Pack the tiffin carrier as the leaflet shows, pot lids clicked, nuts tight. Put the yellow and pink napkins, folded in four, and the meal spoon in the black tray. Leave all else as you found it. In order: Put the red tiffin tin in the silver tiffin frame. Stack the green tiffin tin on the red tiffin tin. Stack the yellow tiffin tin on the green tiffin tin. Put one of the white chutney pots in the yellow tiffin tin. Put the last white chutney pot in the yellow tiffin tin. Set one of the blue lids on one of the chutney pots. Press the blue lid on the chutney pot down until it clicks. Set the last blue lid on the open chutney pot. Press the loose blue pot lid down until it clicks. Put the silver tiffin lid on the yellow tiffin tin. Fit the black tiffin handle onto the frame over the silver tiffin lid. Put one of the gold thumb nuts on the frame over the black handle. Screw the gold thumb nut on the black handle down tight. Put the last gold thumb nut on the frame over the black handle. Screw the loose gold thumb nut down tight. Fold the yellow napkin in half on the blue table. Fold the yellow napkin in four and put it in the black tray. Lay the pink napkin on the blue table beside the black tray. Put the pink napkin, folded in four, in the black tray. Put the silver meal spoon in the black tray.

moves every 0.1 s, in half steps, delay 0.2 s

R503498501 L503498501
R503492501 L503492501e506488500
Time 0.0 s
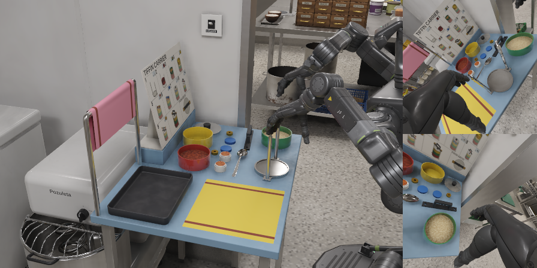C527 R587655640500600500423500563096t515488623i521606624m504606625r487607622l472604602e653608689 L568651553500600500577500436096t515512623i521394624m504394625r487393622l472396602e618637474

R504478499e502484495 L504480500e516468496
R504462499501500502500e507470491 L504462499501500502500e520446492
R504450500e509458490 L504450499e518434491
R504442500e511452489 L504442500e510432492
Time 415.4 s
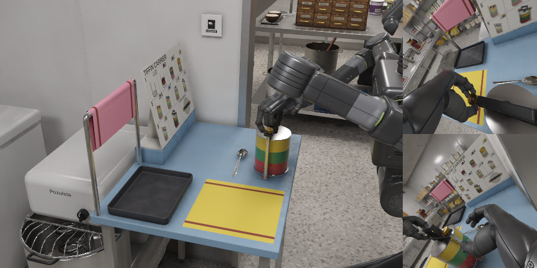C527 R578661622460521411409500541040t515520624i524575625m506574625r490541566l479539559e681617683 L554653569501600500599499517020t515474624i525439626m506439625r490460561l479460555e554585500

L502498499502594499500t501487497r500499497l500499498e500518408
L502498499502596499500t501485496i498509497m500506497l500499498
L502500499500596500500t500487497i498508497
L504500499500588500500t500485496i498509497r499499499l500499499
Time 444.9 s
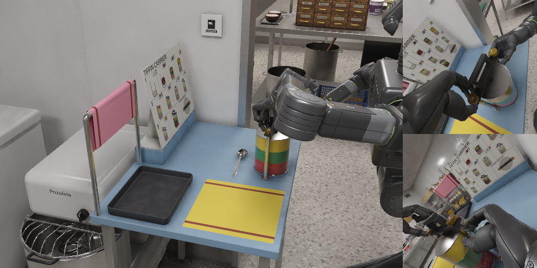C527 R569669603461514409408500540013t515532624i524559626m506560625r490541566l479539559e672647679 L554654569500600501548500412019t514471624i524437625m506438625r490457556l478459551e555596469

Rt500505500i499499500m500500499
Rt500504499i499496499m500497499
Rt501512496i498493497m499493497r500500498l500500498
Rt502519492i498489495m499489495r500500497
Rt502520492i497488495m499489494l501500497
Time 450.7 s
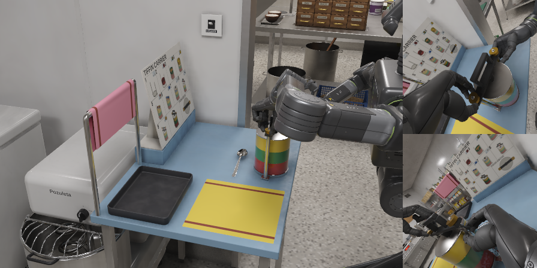C527 R569669602460514409408500540005t514535624i523555625m506557625r490543556l478542551e672647679 L553654569499600501548501412019t516472624i523435626m506441623r490457556l478458551e555596469

Lt500498499i500503499
Lt501501500i500499500m500499500
Lt501502500i500498500
Lt501502500i500498500m500498500
Lt500503500i500498500m500498500
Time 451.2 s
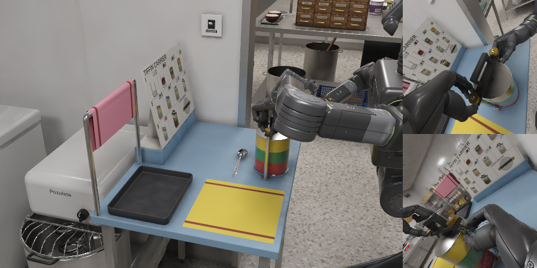C527 R569669602460514409408500540005t514535624i523555625m506557625r490543556l478542551e672647679 L554654569499600501548501412021t516473624i523434627m506440624r490457556l478458551e555596469

Li500497500m500497500
Lt500501500i500498500
L502498499499498498500t500498500
L502498499499490498500t500498500m500500499
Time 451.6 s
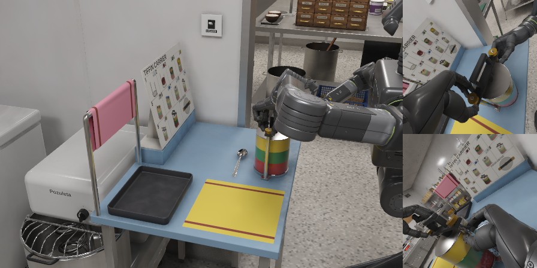C527 R569669603460514409408500540005t514536624i523555625m506557625r490543556l478542551e672647679 L554654569500600501547501412027t516476624i523431627m505437624r490457556l478458551e555596469

L502498499500478500500
L502498499498454501500
L502498499498430501500m500501500e494468554
Rt500520492i499490496 L502498499500412500500
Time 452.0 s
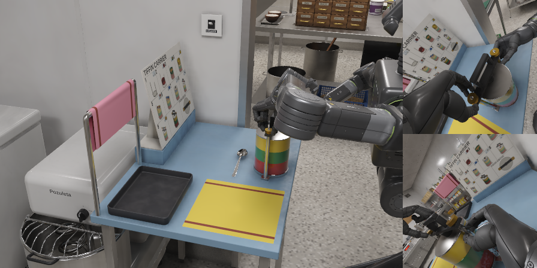C527 R569669602460514409408500540005t514536624i523555625m506557625r490543556l478542551e672647679 L554654569500600501557500418026t516474624i523430627m505436623r490457556l478458551e554595472

L500498500500402500500e496464597
L499498498500396500500
L501498497498396501500e504472606
L501498497498406501500
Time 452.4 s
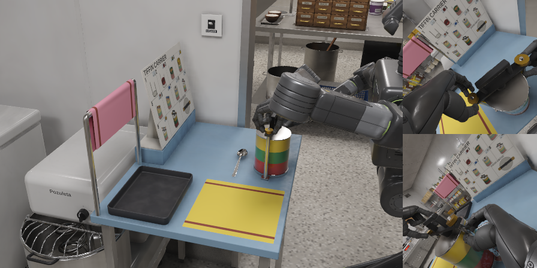C527 R569669602460514409408500540005t514536624i524555625m506557625r490543556l478542551e672647679 L554654569501600501595500469026t516474624i523430627m505437623r490457556l478458551e553588490

L502498499498424501500
L502498499500456500500
Lt501499500
hold
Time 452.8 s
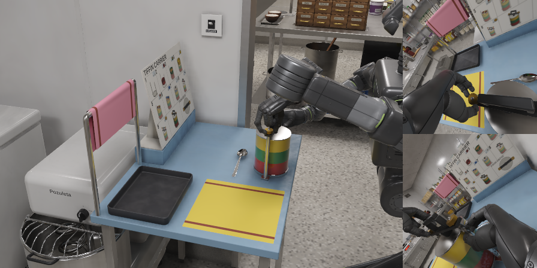C527 R569669603461514409408500540005t514536624i525556625m506557626r490543556l478542551e672647679 L554654569500600500596500529027t515475624i523430627m505437623r490457556l478458551e554586504

Lt500501500i501508499m501500502r500503511l501503509
Lt499501500i501510499m501501502
Li500509499m501502501
Li500503499m500505500
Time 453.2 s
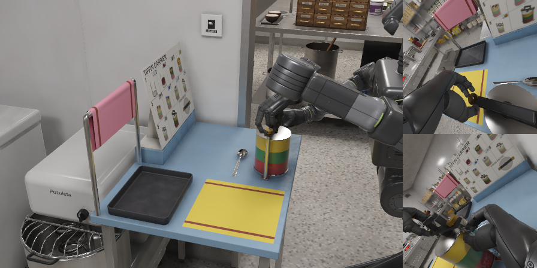C527 R569669603461514409408500540005t514536624i525556625m506557626r490543556l478542551e672647679 L554654569500600501595500531025t516476624i524434626m506437625r490460561l478461555e554586504

Lt500494499i499505498m500502499r500499500
Lt501482496i498510497m499507497r500499498l500499498
Lt503471490i497516494m499512493r500500497l501500497
Lt503471490i497517494m499513494r500500497l501499497
